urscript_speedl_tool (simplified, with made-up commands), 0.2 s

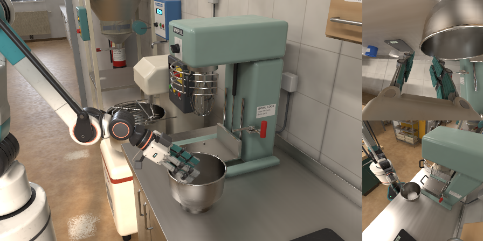R 21 561 852, 79 61 1, 5 -8 100, 50. Camera 769, -1 42 91, 100 1 0

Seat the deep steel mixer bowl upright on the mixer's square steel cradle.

speedl(in_tool([0.062, -0.012, 0.084, 0.00, 0.00, 0.00]), a=5)
rq_move(149)
